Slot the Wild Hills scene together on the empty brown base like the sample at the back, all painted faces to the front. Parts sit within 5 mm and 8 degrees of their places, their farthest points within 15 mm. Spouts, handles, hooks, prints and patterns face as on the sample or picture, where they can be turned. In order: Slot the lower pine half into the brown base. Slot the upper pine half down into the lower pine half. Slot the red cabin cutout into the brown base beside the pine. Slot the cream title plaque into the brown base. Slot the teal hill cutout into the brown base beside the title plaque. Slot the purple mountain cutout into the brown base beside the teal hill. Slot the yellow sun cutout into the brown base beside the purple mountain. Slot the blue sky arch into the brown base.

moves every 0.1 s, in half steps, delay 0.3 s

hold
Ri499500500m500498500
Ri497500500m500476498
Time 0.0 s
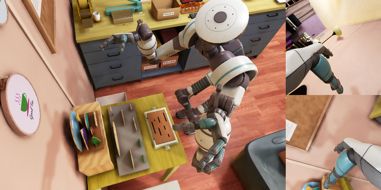C558 R459695451459498409411520540119t521486652i530630654m506630655e531795532 L539642290407495463463526589119t521513652i530370654m506370654e590762305

Ri494500500m501446482
Ri493500499m502434454
Rm502453449
Rm502480464
hold
Rm500498492
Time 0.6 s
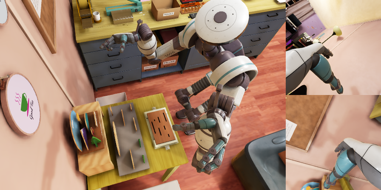C558 R459695451459498409411520540086t521486652i522626654m507559612e531795532 L539642290407495463463526589119t521513652i530370654m506370654e590762305

Rm500500494
R500496500e501500490 L500496500e488500508
R500486500e503498473 L501486501e463496526
R501474501e504490460 L501474501e447488538
R503462500e505478456 L503462503e443476545
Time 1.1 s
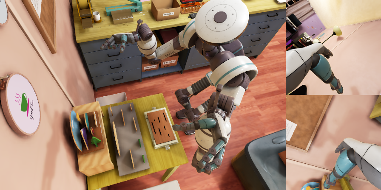C558 R459694451459498409411520540083t521486652i522625654m508555593e531795531 L539641290407495463463526589119t521513652i530370654m506370654e589762305

R488516516e499504513 L485504519499500499500e515506489 B500499497
R484512518
hold
hold
hold
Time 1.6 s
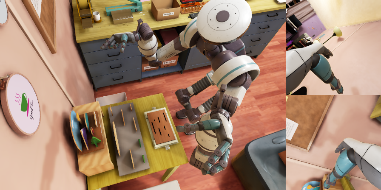C558 R458693452459498409411520540083t521486652i522625654m508555593e531795529 L540640290408496462462527589119t521514652i530370654m506370654e588762307

Le508498494
Le533490479
Le559484465
Le569478460
Le570476461
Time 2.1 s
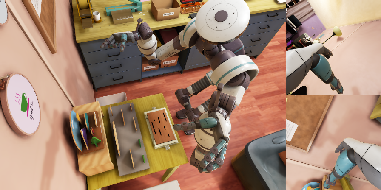C558 R458693452459498409411520540083t521486652i522625654m508555593e531795529 L539640291408496462462526589119t521514652i530370654m506370654e589761305

Le569472463
Le569470463
Le569466466
Le569464468
Le565464473
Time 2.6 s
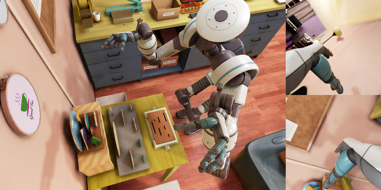C558 R458693451459498409410520540083t521486652i522625654m508555593e531795529 L540640290408495462462526589119t521514652i530370654m506370654e608755295

Le543476482
hold
hold
hold
hold
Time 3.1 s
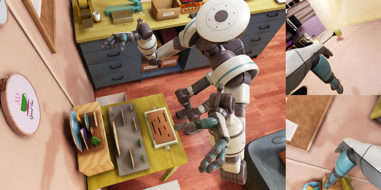C558 R459693451459498409410520540083t521486652i522625654m508555593e531795528 L540640290408496462462526589119t521514652i530370654m506370654e620748290

hold
R501494501e501500487 L503494500e479508508
R501484501e503496470 L503482500e447516522
R500470500e504484460 L501470501e428512534
R500460500e506472457 L500460500e427500539
R501450501e502464459 L501450501499500501500e425488540
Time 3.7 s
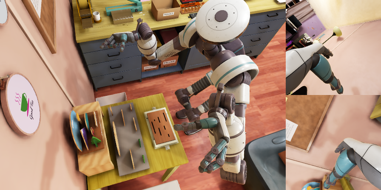C558 R459692451459498409410520540083t521486652i522625654m508555593e531794526 L540639290408496462462526589119t521514652i530370654m506370654e615749292

R503442500e494458459 L501442501e422476538
R500446500499500501500e496458466 L500448500e436472534
R499454499e502462474 L499456499e452472529
R499462499e505464480 L500462500e464474527
R500458500e502462480 L501458501e466470526
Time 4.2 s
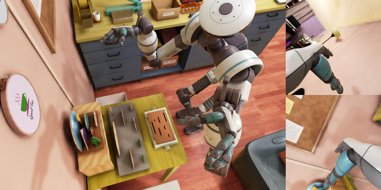C558 R459678451459497409410519540083t521486652i522625654m508555593e530785515 L541625290407495462462526589119t521514652i530370654m506370654e596745301

R501458501e505462480 L500460500e467470527
R501458501e505460480 L500458500e466468528
R500458500e505460480 L500458500e466466528
R500456500e502458480 L500456500e465464530
R500458500e505458480 L500458500e466466531
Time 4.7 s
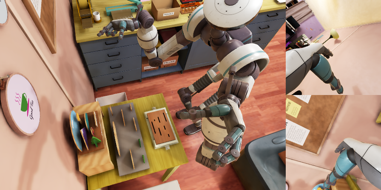C558 R459667451459497409410519540083t521486652i522625654m508555593e531775510 L541615290407495462462526589119t521514652i530370654m506370654e587737308

R500458500e505458480 L500458500e465464533
R500460500e508460480 L500460500e468466533
R500460500e509460478 L499460499e466464537
R499460499e512460475 L499460499e462464544
R499462499e517460475 L497464500e460466553
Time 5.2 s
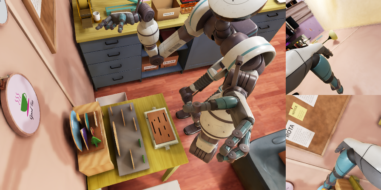C558 R459657451459497409410519540083t521486652i522625654m508555593e532764505 L541604290408495462462526589119t521514652i530370654m506370654e578728316

R499476499501500499500e529468477 L496474502e466476558
R500490500e524482476 L494488500e464488557
R499500499e513494480 L497498497e468496541
Re504502487 L496506499501500499500e480500519
R499498499
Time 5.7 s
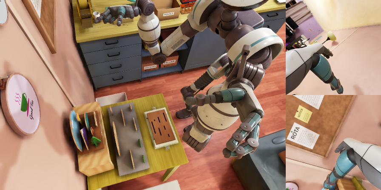C558 R459648451459497409410519540083t521486652i522625654m508555593e538756499 L540596290407495463463526589119t521514652i530370654m506370654e569721329

L503496500
hold
B501502501
B502507504
B504515509
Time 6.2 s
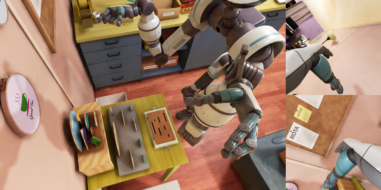C558 R459649451459498409410520540083t521486652i522625654m508555593e538756497 L540596290407496462463526589119t521514652i530370654m506370654e567721331

B505523514
B507529518
B507531520
B507530519
B506526516
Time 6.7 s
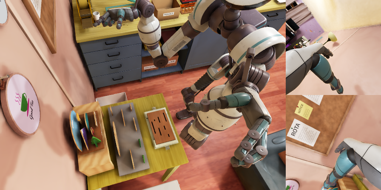C558 R460649436462497407409520536083t521486652i522625654m508555593e538756485 L547596278409496459459526587119t521514652i530370654m506370654e572721320

B505519511
B502510506
hold
hold
hold
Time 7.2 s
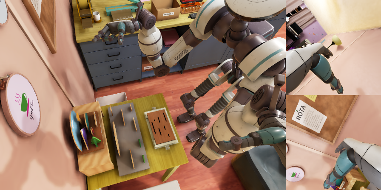C558 R463649413467498406407519532083t521486652i522625654m508555593e538756467 L558597260411496455455526586119t521514652i530370654m506370654e580721305

hold
hold
hold
hold
hold
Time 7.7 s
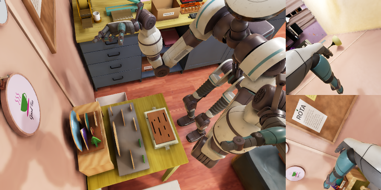C558 R462649415467497406407520532083t521486652i522625654m508555593e538756468 L557596262411496454455526585119t521514652i530370654m506370654e580721305

R498508483507496502500t500502501i499498501e489494535 L500508506t500498501i500502501m500502500
R499520460515490502500t500505501i499494500e478488564 L500518506t500495501i500505501m500506500
R502534446527486503500t500508501i500491500e476486566 L498514504t500492501i500508501m500509500
R511546444532482503500t500511501i500490500e480486549 Lt500490501i500509500m500510500
R523558449537478504500t500512501i500490500e488490549 Lt500490500i500510500m500510500
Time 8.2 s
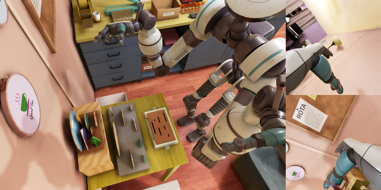C558 R462650412469501405407518531082t521487652i521624654m508555593e536755474 L558597262411496454455526585119t522512652i530372654m506371654e581722306

R534572460539476504500i500490500e496496558 Lt500490500i500510500m500511500
R542578472539476504500t500505499i500490500e502496564 Lt500490500i500510500m500511500
R548582478539476504500t500506499i500490500 Lt500489500i500510500m500511500
R550584481539476504500t500508499i500489500 Lt500489500i500511500m500511500
R550584484539476504500t499510500i500489500 Lt500490500i500511500m500511500
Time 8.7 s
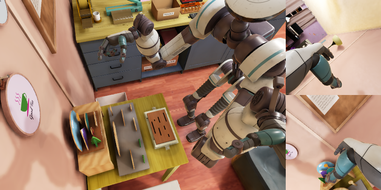C558 R468666400485529406402507518058t522502654i521607655m508555593e533753488 L557598262411496454455526585089t522497653i530388655m506387654e581723306

R550584484541478503500t500510500i501489500 Lt500490500i500511500m500511500
R550582484541478503500t500511500i501489500 Lt500491500i500511500m500511500
R550574484542476505500t500511500i501489500 Lt500491500i500511500m500511500
R547564484539476504500t500510500i501489500 Lt500491500i500511500m500511500
R539536486539478504500t500510500i501495500 Lt500490500i500511500m500511500
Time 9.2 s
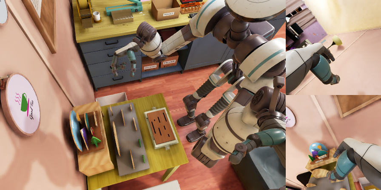C558 R482689395500560420400500500037t521515653i522590655m508555593e534751501 L557598262411496454455526585055t522481653i530405655m506405654e581723306

R529512487535478503500t500510500i500496500 Lt500490500i500511500m500511500
R513500491528484501500t500511500i500498500 Lt500489500i500506500m500505500
R506506495520490501500t500502499i500496499 L499502499t500490500i500505500m500505500
Rt501511497i502486496m500500497 Lt500493498i500507498m500504499
R500500500503498500500t500501500i500500501m500499500 Lt499500500i500502500m500501500
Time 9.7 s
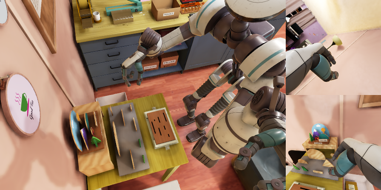C558 R492701392511584447402499479013t521533653i523578655m508555593e524742503 L557598262411496454455526585021t522465654i530423655m506423655e581723306

Rt500502501i499504501m500500501 Lt500499500m500501500
Rt500500502i499507502 Lt500493498i500503499m500502499
Rt500507499i501494498m500500499 Lt500499500i500499500m500501500
Rt500501500i500501500m500499500 Lm500499500
Rm500499500
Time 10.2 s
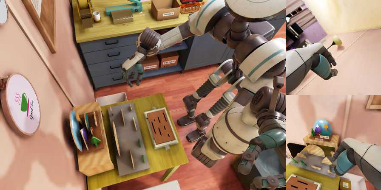C558 R492702393511587452403500477008t522537653i524576655m508554593e522741502 L557598262411496454455526585013t522459653i530426655m506426654e581723306

Rm500500501 L500498503
L498494504496500498500
L494490505494500497500e510498488
L493488507492502497500e516496482
R500500500 L493484510490502495500e519494480
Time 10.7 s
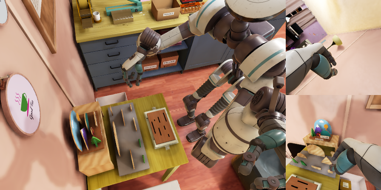C558 R492702392511587452403500477006t521539653i524577655m508554593e522741502 L557598262411496454455526585013t521458653i530426655m506425654e581723306

L491480514489502494500e522494477
L488476516486502494500e527490473
L485478519483502491500e531492472
L481476520481502491500e535490467
L479474525481504491500e540486463
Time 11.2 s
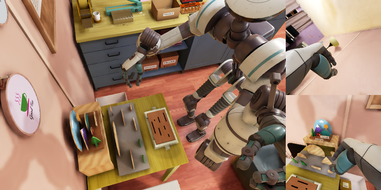C558 R492702392511587451403500477007t521539653i524577655m508554593e522741502 L555594265410496456457536583013t521459653i530426655m506425654e586721301

L476478525479506489500e543486461
L475478529476506486500e548482458
L470482530475506485500e554480458
L468484533475506485500e558476457
L465490533477506483500e561474457
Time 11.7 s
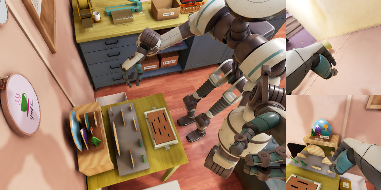C558 R492702393511587451403500477007t521539653i524577655m508554593e522741502 L549588271409497459463553576013t521459653i530426655m506425654e597717291

L462496532475506482500e564472457
L461500531475508479500e567468457
L458510531475508479500e574466459
L458514531477508478500e577462459
L456524527477508475500e578460461
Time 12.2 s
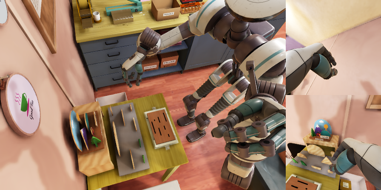C558 R492702393511587451403500477007t521539653i524577655m508554593e522741502 L539586280407504463478575562013t521459653i530426655m506425654e612710280

L458530522478508474500e578458464
L458540520480508475500e582456468
L461544517481508474500e583450469
L464554511483508472500e587448474
L467558506484508471500e587446477
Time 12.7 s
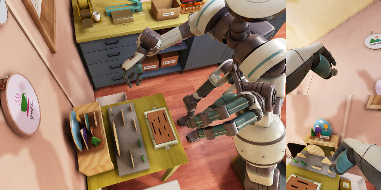C558 R492702393511587451403500477007t521539653i524577655m508554593e522741502 L529591287407515466497588548013t521459653i530426655m506425654e631699270

L470566503484510471500e587444482
L470578503486510470500e584444485
L470590503486512467500e583442489
L472604505487514466500e581442493
L473624509487518463500e579442498
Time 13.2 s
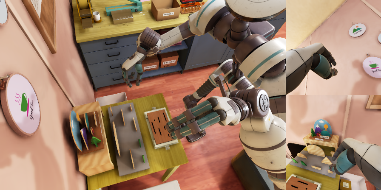C558 R492702393511587451403500477007t521539653i524577655m508554593e522741502 L520607289411533468522592533013t521459653i530426655m506425654e652686265

L477648516489522461500e573444503
L483668523490526460500e575446504
L496682528493530460500e568448508
L509682530496530463500e562454508
L524672529500530467500e556458511
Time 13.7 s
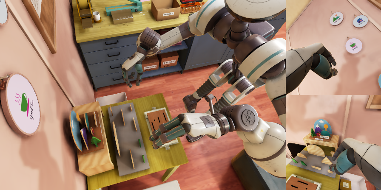C558 R492702392511587451403500477007t521539653i524577655m508554593e522741502 L514640292421556475554583517013t521459653i530426655m506425654e671672265

L537662528504528469500e551460511
L548648526507524472500e546460512
L554634523508522476500
L557618521509520478500
L559604517509516481500
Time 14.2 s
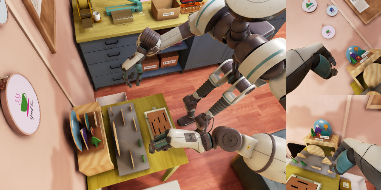C558 R492702392511587451403500477007t521539653i524577655m508554593e522741502 L521689301438578493579562498013t521459653i530426655m506425654e684662267

L557588515511512485500
L556576514510510488500e526476511
L552564512509508489500e524486511
L546552509507506490500
L539542507507506493500
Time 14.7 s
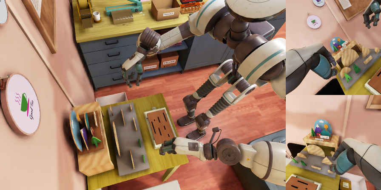C558 R492702392511587451403500477007t521539653i524577655m508554593e522741502 L537715306450586507586550491013t521459653i530426655m506425654e693653270

L531534507507504493500
L522524507
L514514503503502497500
L507508502
hold
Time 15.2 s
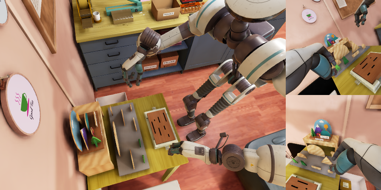C558 R492702392511587451403500477007t521539653i524577655m508554593e522741502 L546725308455588514588546491013t521459653i530426655m506425654e697650272

hold
hold
R500504500e505496509 L501502501
Re512492513 Le500502500
R500504500e521486516 L500502500e499500499
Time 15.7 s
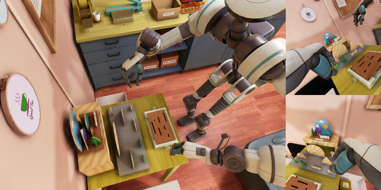C558 R492702392511587451403500477007t521539653i524577655m508554593e522741502 L547726308456589515588546491013t521459653i530426655m506425654e697649272

Re527480521 Le494496497
Re532476525 Le494490497
Re533472524 Le494488497
R500502500e530474521 L500502500e494488497
R500498500e523478517 L500498500e496490498
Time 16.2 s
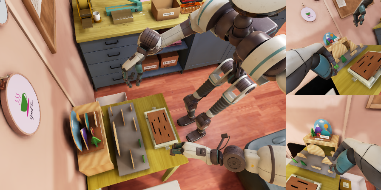C558 R492702392511587451403500477007t521539653i524577655m508554593e527736506 L547726308456588515588546490013t521459653i530426655m506425654e697648272

R500498500e515486511 L501498501e497492500
L501500501
R500500500
hold
hold
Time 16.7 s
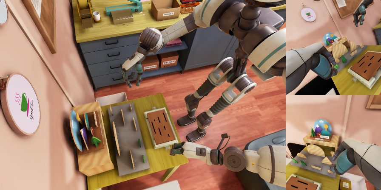C558 R492702392511587451403500477007t521539653i524577655m508554593e532732510 L547726308456588515588546491013t521459653i530426655m506425654e696646272

hold
E499504
E495524
E490554
E484584
E481599
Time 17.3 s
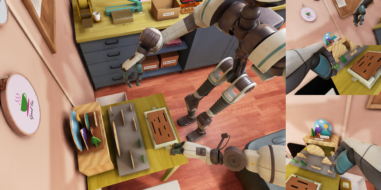C558 R492702392511587451403500477007t521539653i524577655m508554593e532732510 L547726308456589515588546491013t521459653i530426655m506425654e696646272

E482592
E488565
hold
hold
hold
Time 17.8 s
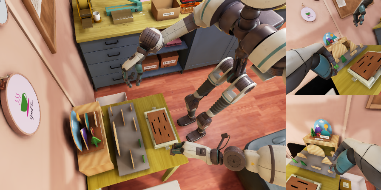C558 R492702392511587451403500477007t521539653i524577655m508554593e532732510 L547726308456589515588546491013t521459653i530426655m506425654e696646272

hold
hold
hold
R505510483
R508520464500504500500
R512534441499508499500
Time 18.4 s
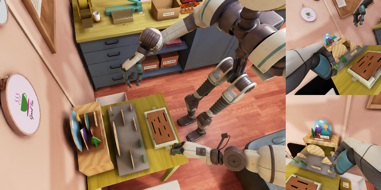C558 R492702392511587451403500477007t521539653i524577655m508554593e532732510 L547726308456589515588546491013t521459653i530426655m506425654e696646272

R513540426499508499500
R515546414499510501500
R515546409499510501500
R516546407499510501500e514522424
R515546406500510500500e514518424
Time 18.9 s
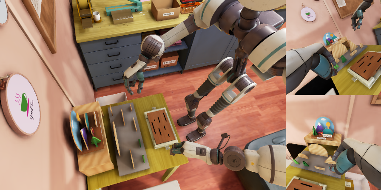C558 R495710379510586450402501482007t521539653i524577655m508554593e535737497 L547726308456589515589546491013t521459653i530426655m506425654e696646272

R513546407500512500500e519518425
R513546407497512500500e524516425
R513546410497510500500e518512432
R514544416499510501500e492492449
R509538433499508501500e487488464
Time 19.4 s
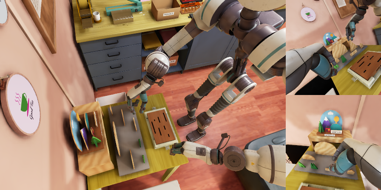C558 R498721355505586449400501491007t521539653i524577655m508554593e539742476 L547726308456589515588546491013t521459653i530426655m506425654e696646272

R504530453499506501500e498494472
R503520476
hold
R500500500
hold
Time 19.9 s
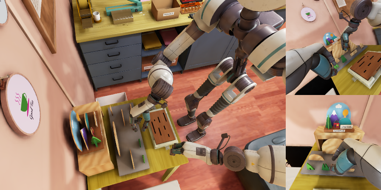C558 R501732337502586449400501498007t521539653i524577655m508554593e539741467 L547726308456589515589546491013t521459653i530426655m506425654e696646272

hold
hold
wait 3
R492518488
R483538474
R488562465
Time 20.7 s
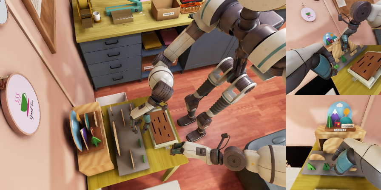C558 R501732337501585448400500498007t521539653i524577655m508554593e539741467 L547726308456588515588546491013t521459653i530426655m506425654e696646272

R501572466e519512490 L499500499
R508568473e520512496
R506548481e514508496
R504524490499502499500
hold
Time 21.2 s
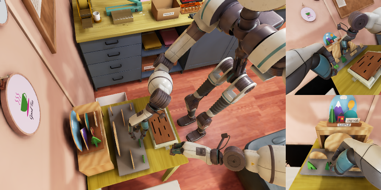C558 R499745330502586449400501498007t521539653i524577655m508554593e543743464 L547726308456589515588546490013t521459653i530426655m506425654e696646272

R500500500500500500500
hold
Rt500503500i500499500
Rt500506500i500496500
hold
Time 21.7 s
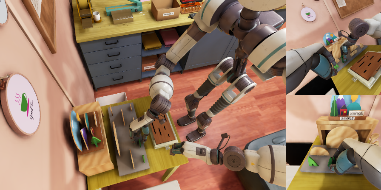C558 R500749328502586448400501499007t521539653i524577655m508554593e544744464 L547726308456589515588546491013t521459653i530426655m506425654e696646272

Rt500505500i501496500
Rt500505500i501496500
Ri501496500
Rt500499500i500496500
Ri500496500
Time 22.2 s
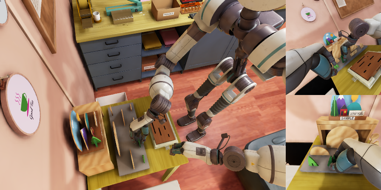C558 R500749328502586448400501498000t522545653i524573655m508554593e544744464 L547726308456589515588546491013t521459653i530426655m506425654e696646272

Ri500496500
R499492499t500503499i500499499
R500482500t501508498i501496498m500500498
R500468500t501513497i502492497m500499496
R504464501t501512496i502489496
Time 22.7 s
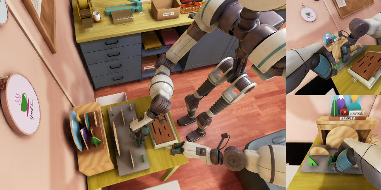C558 R500749328502586448400501498000t522544654i525568655m508554593e544744464 L547726308456589515588546491013t521459653i530426655m506425654e696646272

R529470510m500500496
R556482521t501510497m500500496e512510513
R583484524m500500496e522518517
R598480526500498500500m500500496e530520511
R609488525e539526511
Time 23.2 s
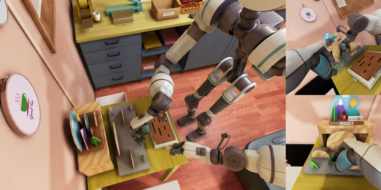C558 R503742329502585448400501498000t521548653i525567654m509554588e544744463 L547726308456589515588546491013t521459653i530426655m506425654e696646272

R608496527m500500496e540526512
R602502527e542524513
R592506526500498500500m500500497e539522513
R571516520m500501498e532518515
R545526513
